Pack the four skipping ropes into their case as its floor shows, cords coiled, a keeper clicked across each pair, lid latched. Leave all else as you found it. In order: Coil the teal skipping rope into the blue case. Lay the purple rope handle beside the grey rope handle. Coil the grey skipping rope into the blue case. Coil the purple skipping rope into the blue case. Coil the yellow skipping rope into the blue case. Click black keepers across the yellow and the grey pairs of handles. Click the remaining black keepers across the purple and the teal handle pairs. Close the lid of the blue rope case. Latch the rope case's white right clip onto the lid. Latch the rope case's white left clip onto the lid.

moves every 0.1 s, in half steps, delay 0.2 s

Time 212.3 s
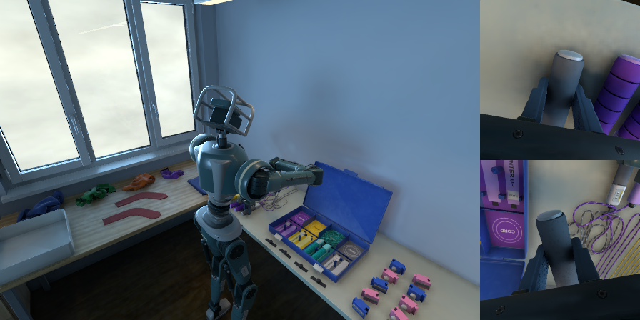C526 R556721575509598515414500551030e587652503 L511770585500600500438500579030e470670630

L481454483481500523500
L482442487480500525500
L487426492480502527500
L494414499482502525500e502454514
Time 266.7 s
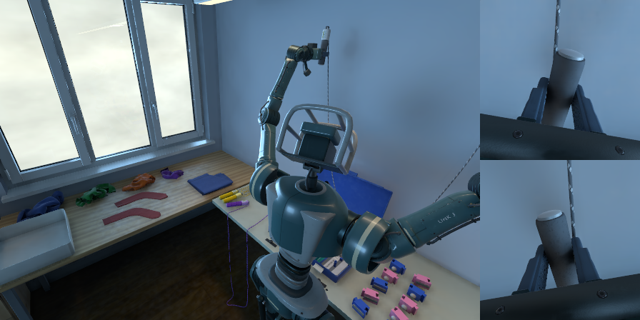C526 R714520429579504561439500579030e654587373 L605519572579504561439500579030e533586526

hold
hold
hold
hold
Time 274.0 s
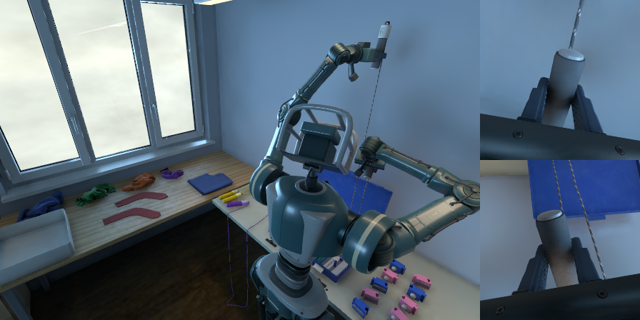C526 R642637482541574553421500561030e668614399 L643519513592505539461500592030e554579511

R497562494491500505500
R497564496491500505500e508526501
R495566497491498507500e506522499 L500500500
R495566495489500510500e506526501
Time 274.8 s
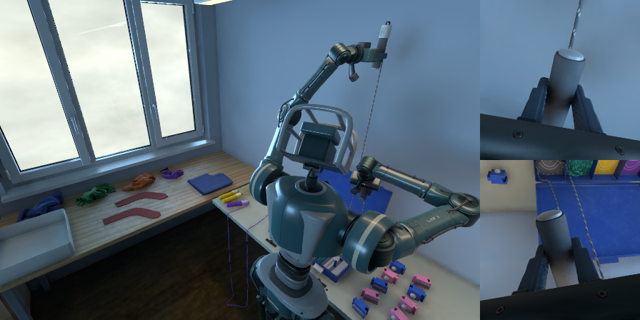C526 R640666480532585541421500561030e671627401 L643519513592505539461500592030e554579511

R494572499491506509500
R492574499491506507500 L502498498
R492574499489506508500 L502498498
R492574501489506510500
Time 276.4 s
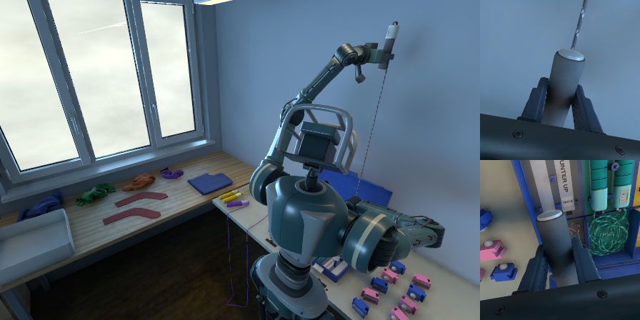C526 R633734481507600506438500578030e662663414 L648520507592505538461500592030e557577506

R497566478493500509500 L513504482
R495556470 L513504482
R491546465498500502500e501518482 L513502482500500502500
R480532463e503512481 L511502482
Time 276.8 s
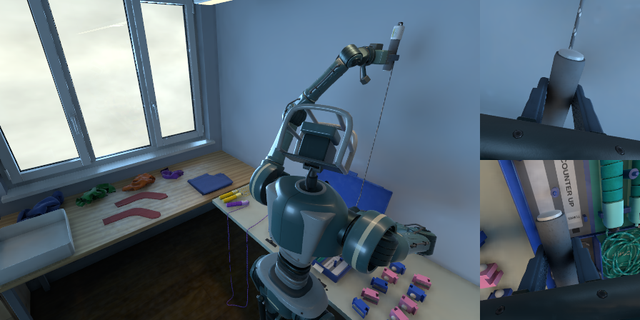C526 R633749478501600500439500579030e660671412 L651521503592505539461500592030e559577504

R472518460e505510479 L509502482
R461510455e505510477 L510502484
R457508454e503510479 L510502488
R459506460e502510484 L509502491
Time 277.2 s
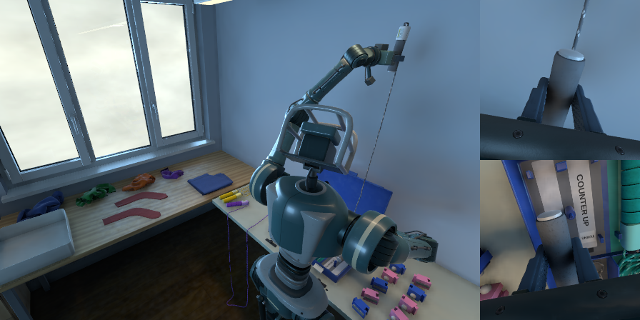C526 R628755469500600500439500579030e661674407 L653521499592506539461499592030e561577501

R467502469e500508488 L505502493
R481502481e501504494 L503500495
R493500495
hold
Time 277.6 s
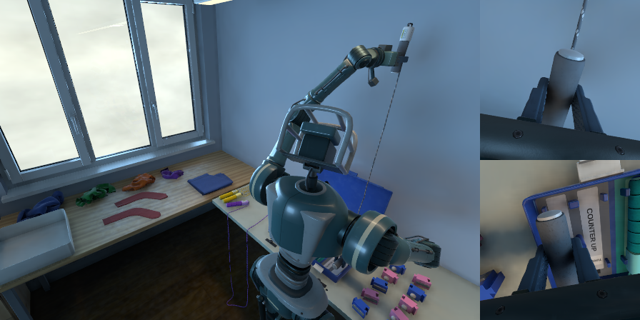C526 R620756461500600500439500579030e661675405 L655522497592506539461499592030e562576499

hold
R500500500
hold
hold
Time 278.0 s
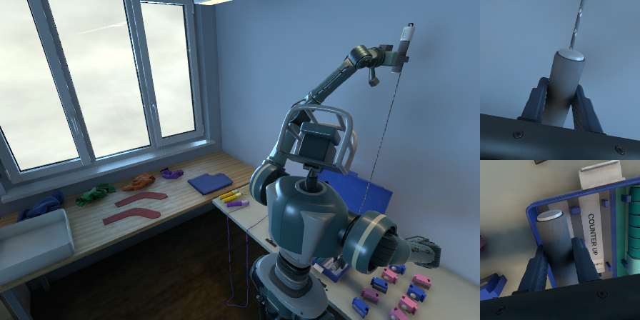C526 R620756461500600500439500579030e661675405 L655522497592506539461499592030e562576499

hold
hold
hold
hold
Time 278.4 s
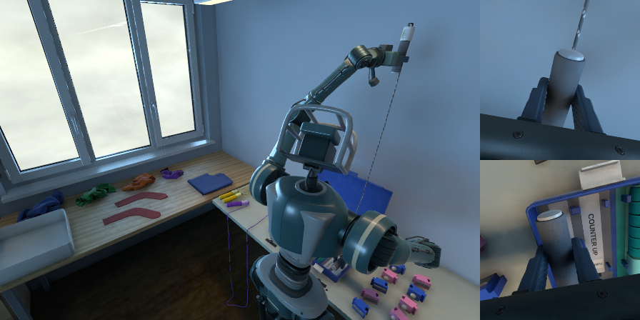C526 R620757461500600500439500579030e661675405 L655522497592506539461499592030e562576499

hold
R499516504 L492512503498500502500
R495532507500502502500 L486526504497500505500
R495536507 L488538504495500507500
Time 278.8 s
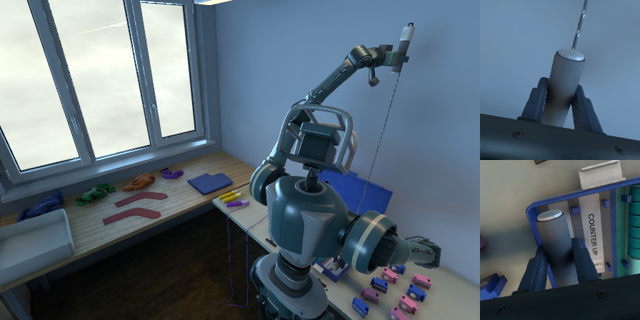C526 R620758461500600500439500579030e661676405 L654523497592506539461499592030e561577500

R497534505 L492546499495502509500
R498532502 L493554493496502511500e487510532
R498530500 L491560493496500511500e484510531
R500528500 L489560496496500511500
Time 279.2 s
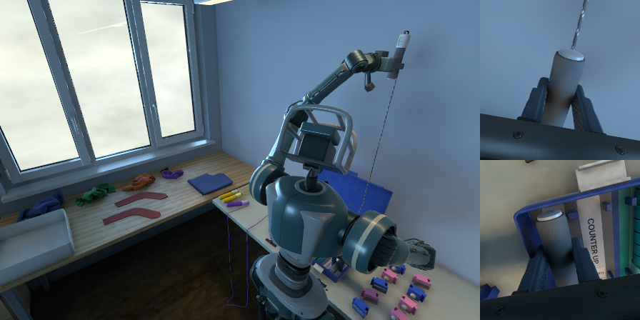C526 R619765462499600500440500580030e658680406 L652531497592512538462500593030e559579507

R502526500500500500510 L491558495496500511500
R500516500500500500509 L493558495496500511500
R500504500 L491556495496500511500
L489554496496500511500
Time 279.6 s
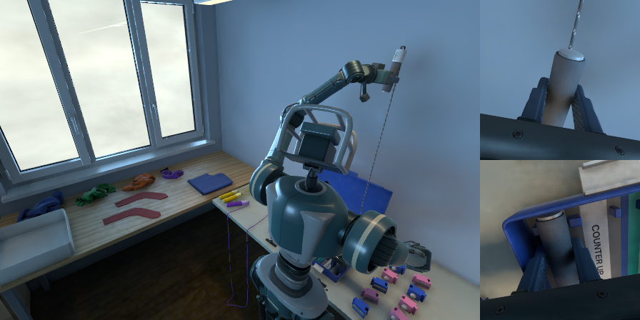C526 R619770462499600500439499580039e656683406 L650544496591520537462500592030e557582514

L491554495496500511500
L491554495496500511500
R500498500 L491558495496500511500e491512520
R500480500 L491558495496500511500e491510518
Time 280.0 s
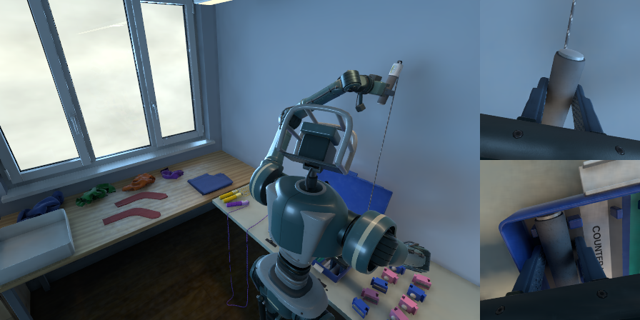C526 R619771462500600500439500580039e656683406 L648556495589528537462500592030e556586518

R500458500 L491556495496500511500
R502436498 L491558495496500511500
R504424489e529460491 L491558495496500511500
R515438467 L491558495496500511500
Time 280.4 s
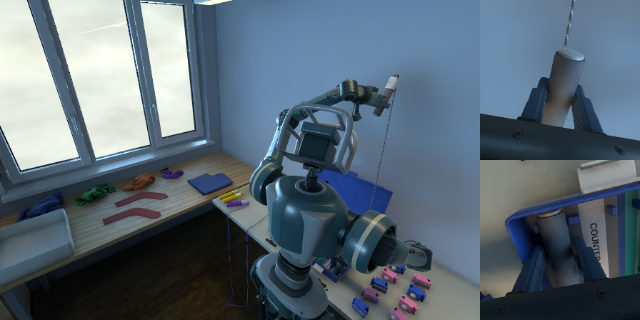C526 R619764462500600500439500580039e658679405 L646568494586536536462500592030e555589522

R525464441500500500503 L491558495496500511500
R531482426 L491558495496500511500
R531488424500500500504 L491558495496500511500
R533488424e523474426 L491558495496500511500e496512513
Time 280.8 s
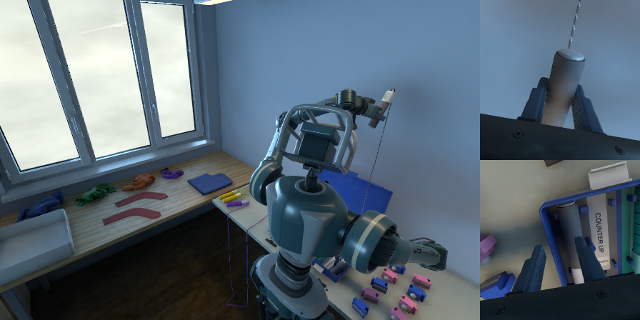C526 R623753454500600500440499580042e666672395 L644581494583544534462500592030e555593526

R533490424e519470426 L491556497496500513500
R533490424 L491556495496500513500
R531490426498500500503 L491558495496500511500
R525492439 L491560497496500511500
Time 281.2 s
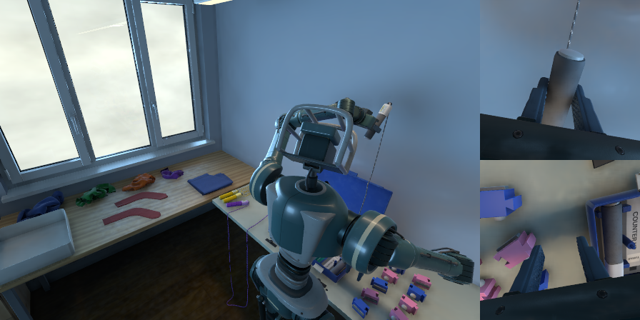C526 R630750437500600501440499580043e670667378 L642593493579552533462500592030e554596528

R518494457 L491560497494500511500
R511496478 L491560497494500513500
L491560497496500513500
L491560497496500511500e502514510
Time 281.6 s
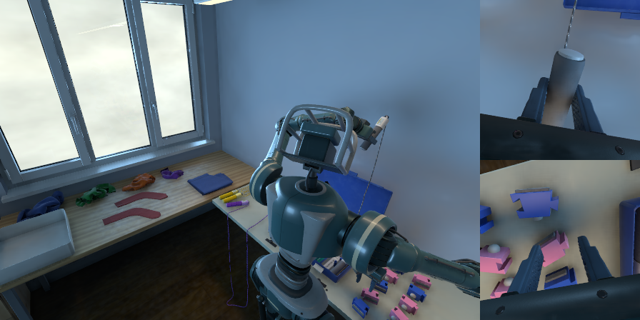C526 R635748425500600500439500580046e670663367 L640608492573561530462500592030e555600531

L491560495496500511500e500514510
L491560495496500511500
L493562497496500511500
R500500500 L493562497494500511500
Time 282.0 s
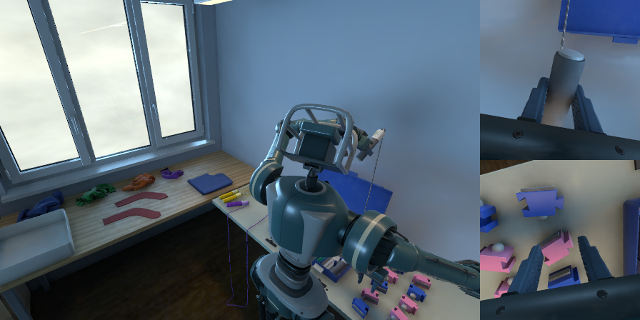C526 R635748425500600500439500580046e670663367 L639620491569567529461500592030e556604533

L493562497496500511500
L493564497496500513500
L493564497496500513500
L493564497496500511500e503520508
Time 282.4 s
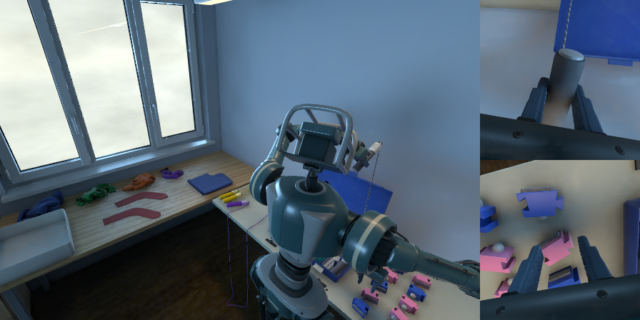C526 R635748425500600500439500580046e670663367 L637635491562574526461500592030e558610535

L493566497496500511500
L491566497496500511500
L493568497494500513500
L493568497494500513500
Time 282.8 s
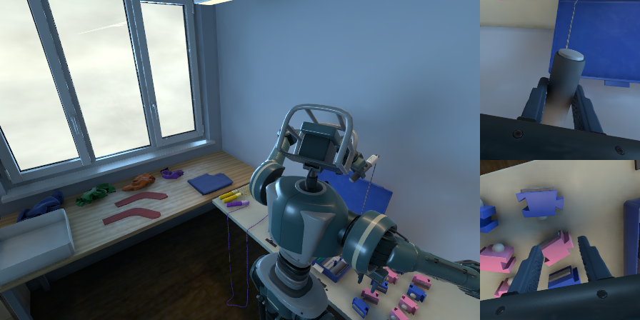C526 R635748425500600500440500580046e670663367 L636648490556579524461500592030e559615536

L493570495496500513500
L493572495496498513500
L495574495494496513500e514528500
L495574495494496513500e512528500
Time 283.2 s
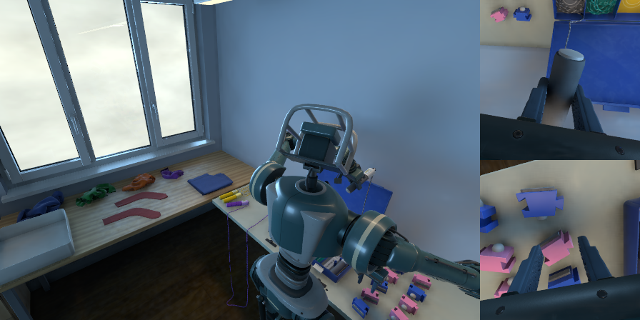C526 R635749425500600500439500580046e670663367 L635663489548585521461500592030e562622537

L495574495494496513500e516534498
L495576493494494513500e514536500
L495578493494494513500e517538495
L497578492494494513500e516538496
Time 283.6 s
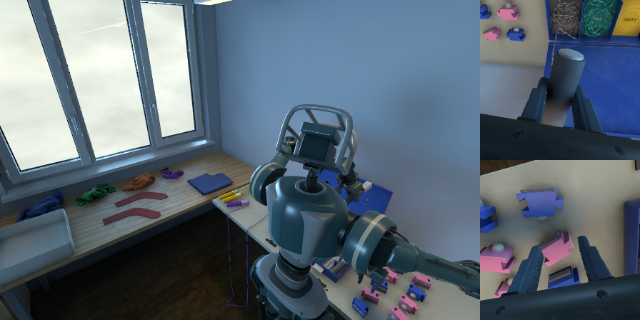C526 R635748425500600500439500580046e670663367 L634679488539591518458500591030e565629537

L497578492494494513500
L497578492494492513500
L497576492492492513500
L499580492492492513500
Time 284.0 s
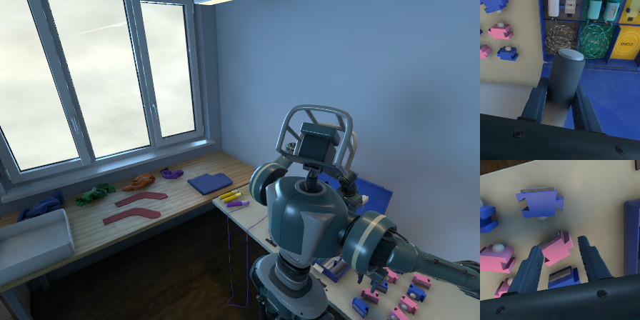C526 R635749425500600500440500580046e670663367 L633697487528595515454500589030e569638535

L501582492492492513500e514542488
L500584490492490511500e516544483
L500588488492488511500e515546481
L500588490492488513500
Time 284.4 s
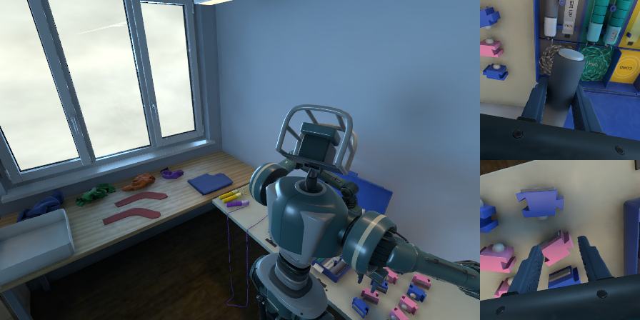C526 R635748425500600500440500580046e670663367 L633714485517598511448500585030e573648532

L503584491492488511500
L501580492492492511500
L499574496493494509500
L491570497493498509500
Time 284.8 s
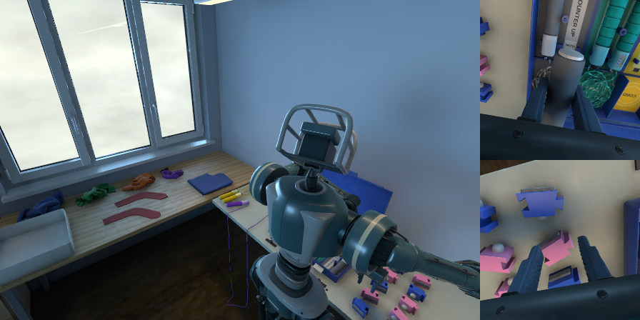C526 R635749425500600500439500580046e670663367 L633733483507600505440500580030e575659528

L483564497493500509500
L475556494e493524495
L469546493498500502500
L461530486
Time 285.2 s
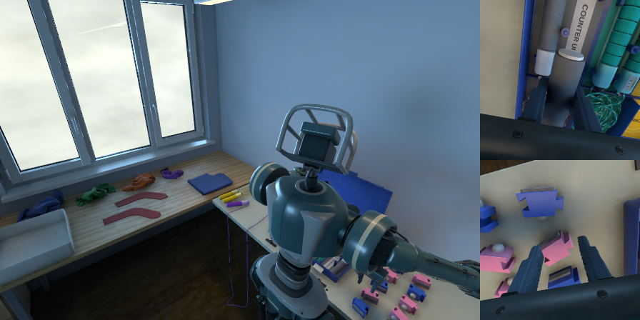C526 R635749425500600500439500580046e670663367 L631748482500600500439500579030e575667525

L454516479
L447510474
L445508470
L451506471
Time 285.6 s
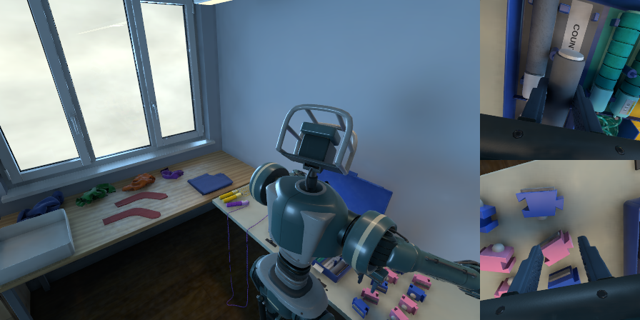C526 R635749425500600500439500580046e670663367 L622754478500600500439500579030e571670526

L460502476e490504503
L478500487e496498503
L491500495e500498502
L500500500
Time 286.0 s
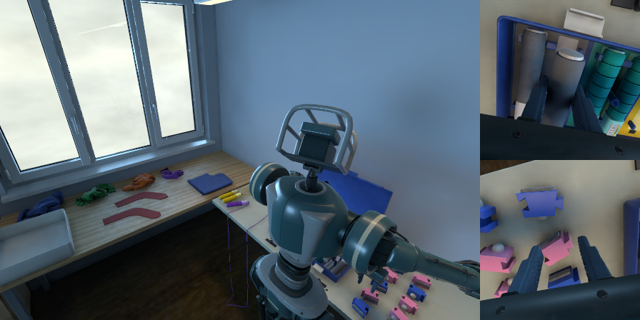C526 R635748425500600500440500580046e670663367 L612755472500600500439500579030e569671527

hold
R500500500500498500500 L502502500
R505500503500488500500 L502516500
R512500510500478500500 L502530500
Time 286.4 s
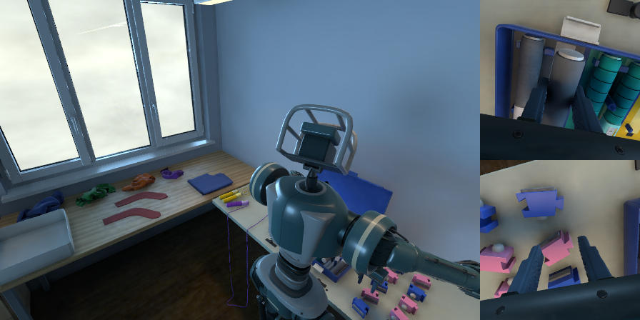C526 R635749425500600500439500580046e670663367 L612755472500600500439500579030e569671527

R518500513500470500500 L502536500
R521500515500464500500 L500534500
R519500517500462498500e507484521 L500532500
R519498517500462498500 L500530500
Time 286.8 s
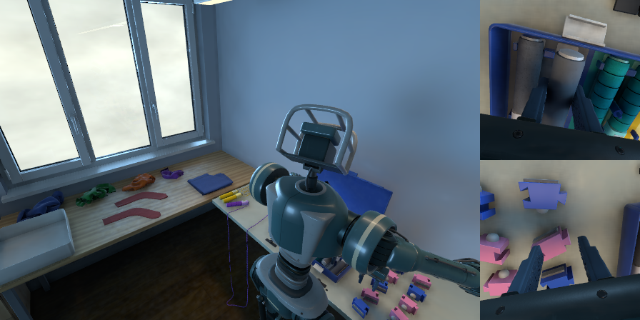C526 R638749427499600500426500567046e671661369 L613762472500600500439500579030e569675525

R521498515500464500500 L500528500
R521500515500464500500 L500524500500500498510
R519500517500462500500 L500514500500500498509
R519500517500462500500 L500506502500500500500
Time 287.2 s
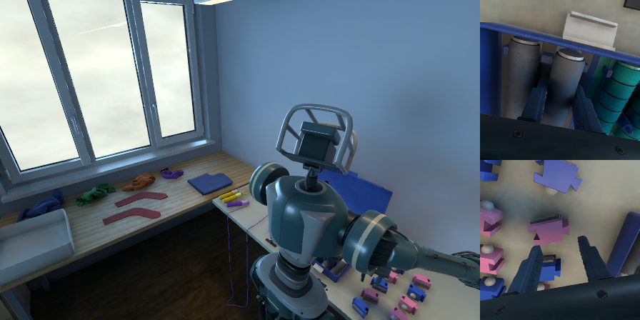C526 R642749431500600500409500541046e672658373 L613768472500600500439500579034e569678523

R521500515500462500500
R519500515500462500500 L500496500
R521500517500464500500e505486517 L500480500
R519500517500464500500e504486516 L500460500
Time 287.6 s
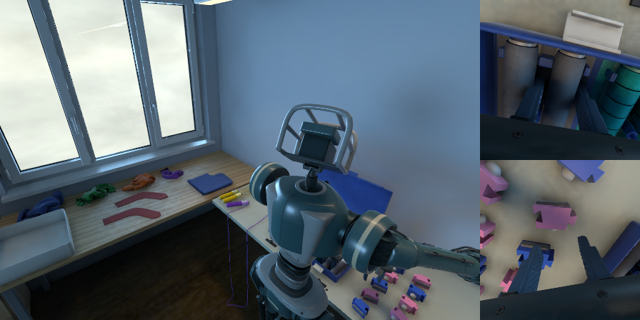C526 R646749434500600500401500517046e673656376 L613769472500600500439500579039e568679523

R519498515502462498500e502488516 L500438500
R519498515500462498500 L498426498500502500500e505458521
R521500517500464500500 L488444498500512500500
R521500517500464500500 L477468495500522502503
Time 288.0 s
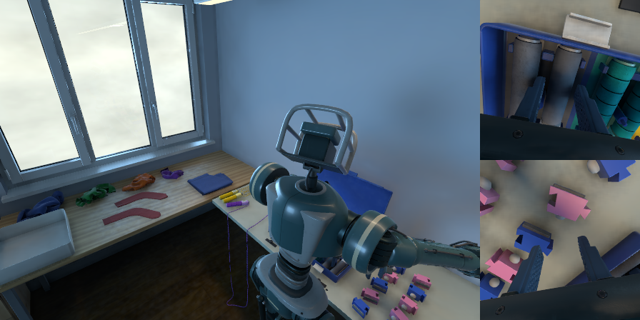C526 R650748438500600500401500489046e673654379 L613759472501600500439501579039e569672527

R519500515500462500500 L469488493500530502500
R519500515500462500500 L464496491500532500504
R521500515500462500500 L462498492498534500500
R521500517500462498500 L462498492498534500500
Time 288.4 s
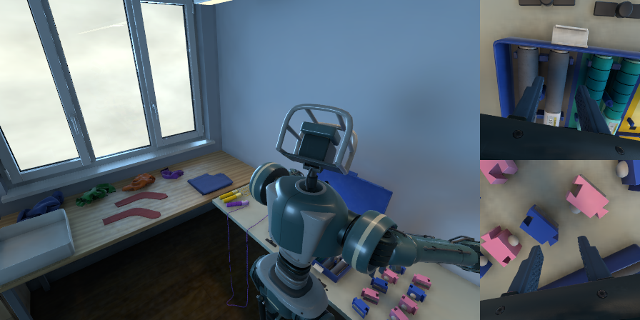C526 R655749442499600500409499458046e674652382 L606753471500600500457500590044e568669529

R519500517500462498500 L469498493500530500500
R519500515500464500500 L475500494500524500500
R519498515500464500500 L485500496e504492501
R521498517500462500500 Le506494499
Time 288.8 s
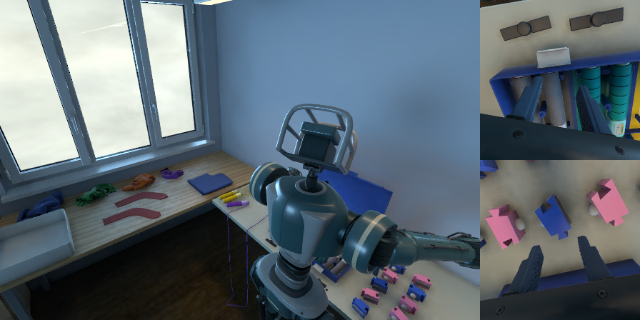C526 R659749445500600500422500437046e674652385 L600752470500600500476500597044e566668531

R519500515500462500500 L500500498500500502500
R519500515500462500500e499494518
R519500515500462500500e499492518
R521500517500464500500
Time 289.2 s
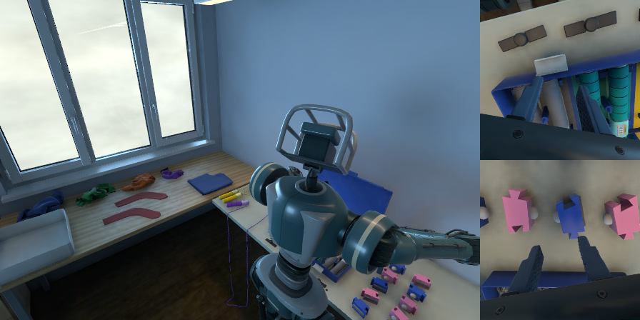C526 R663749449499600500443500418046e673651389 L598752469500600500479500598044e567667531

R521500515500464500500
R519500515500462500500
R519500515502462498500
R519500517502462498500
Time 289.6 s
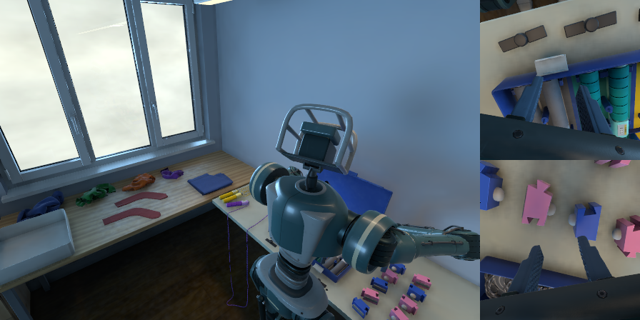C526 R667748452499600500468499405046e673651392 L598752469500600500479500598044e567667531

R519500517500462500500
R519500515500464500500
R519500515500464500500
R521498515500462500500
